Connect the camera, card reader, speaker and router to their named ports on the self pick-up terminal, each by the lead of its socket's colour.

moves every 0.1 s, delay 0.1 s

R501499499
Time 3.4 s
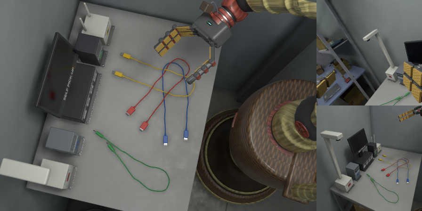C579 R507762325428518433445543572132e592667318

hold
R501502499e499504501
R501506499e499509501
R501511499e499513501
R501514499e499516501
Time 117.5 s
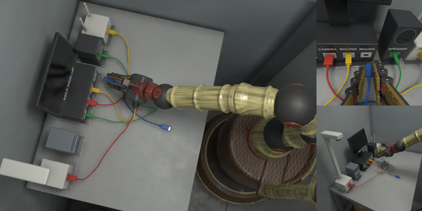C579 R454857342430563533527481594015e586754298

R489511506500494500500
R494506503
hold
hold
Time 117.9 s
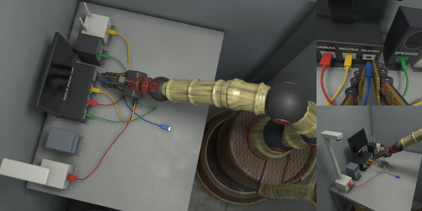C579 R450861343428563529522481596015e583758299

hold
hold
hold
R499499501
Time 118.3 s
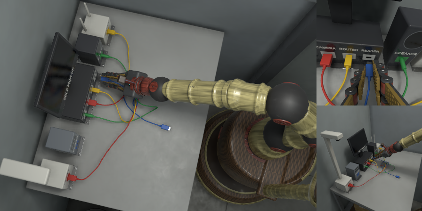C579 R450861343428563529522481596015e583758299

R498499502499499501500
R496500502
R497499502
R497499502
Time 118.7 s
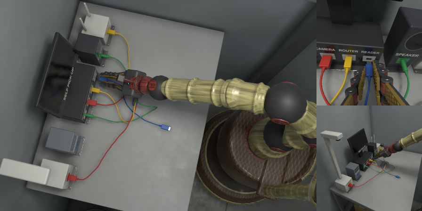C579 R449861344428563528521482596015e582759300

R496498502
R496498502
R496497502
R496498502
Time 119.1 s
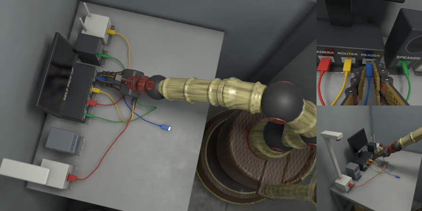C579 R447861344428563528521482596016e580759300

R495497502
R494497502
R493497503
R492497503
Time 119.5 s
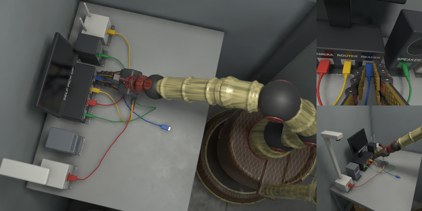C579 R445861345428564528521482596015e578758301

R491497503
R491497503
R489497503
R487497504
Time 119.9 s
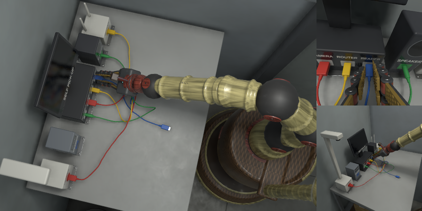C579 R445861345429564528521482596015e575757302

R500499501500500501500
hold
hold
hold
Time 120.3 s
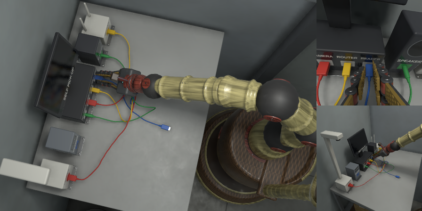C579 R445861345428564528521482596015e576757302

hold
hold
R501497500500500501500
R502497500
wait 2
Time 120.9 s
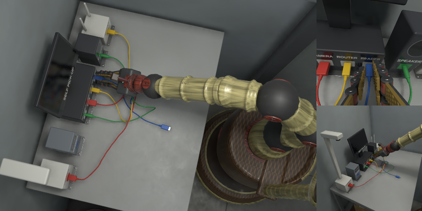C579 R445861345428564528521482596015e577758301

hold
R503497500500500501518
hold
hold
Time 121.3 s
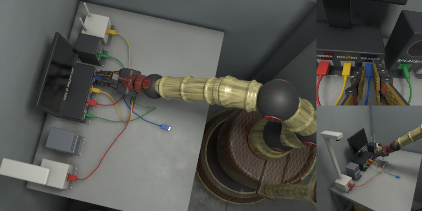C579 R445861345428564528521482596015e578758301

hold
R502498500
hold
hold
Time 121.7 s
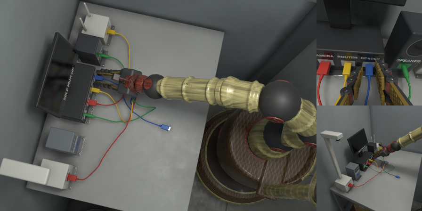C579 R445861345428563528521482596032e579759301

hold
R502497500
R506490499500503500500
R510482497500507500500
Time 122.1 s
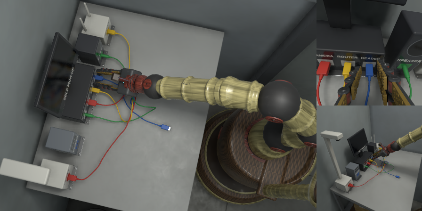C579 R445861345428563528521482596034e578759301

R514479494500512500500
R517480492500515500500
R520483491500517500500
R521485490500519500500
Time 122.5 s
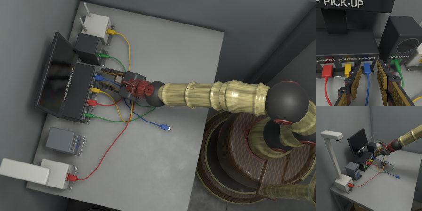C579 R450853342433563538536483592034e582751298

R521489489500520499500
R521492489500520499500
R520494489500520499500
R520494489500520500500
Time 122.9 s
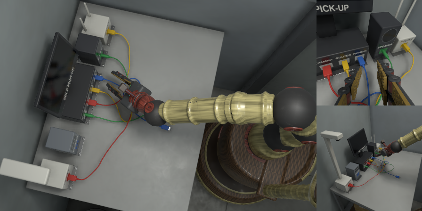C579 R459848338446563555560483578034e584748294

R519495489500520500500
R519496489500520500500
R519498489499520500500
R519498488499519500500
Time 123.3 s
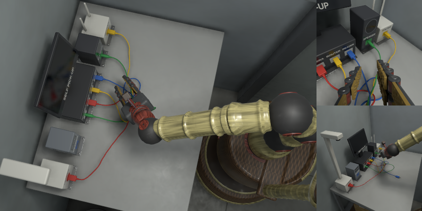C579 R467847333464563568580483558034e581749290

R519499489500520500500
R518499490500520500500
R517499490500520499500
R517498490500520500500
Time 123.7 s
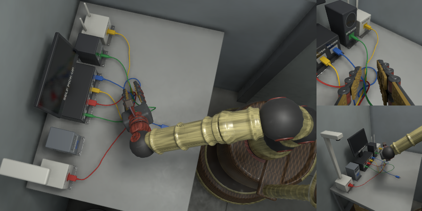C579 R474847328484564575593484533034e575750288

R517499490500520500500
R516499490500520500500
R515499491500520500500
R514499491500520500500
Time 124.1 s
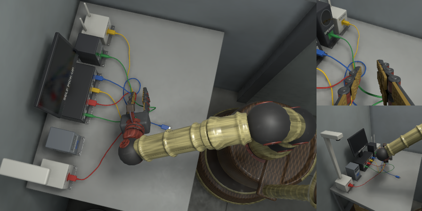C579 R481847324506564576599484506034e568753285

R513499492500520500500
R513499492500520500500
R512499492500520500500
R511499492500519500500
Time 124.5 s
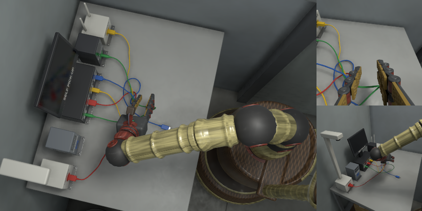C579 R486847320527564571596485477034e560756284

R510499493499519500500
R510499493499520500500
R510498493500520500500
R509498493500519499500
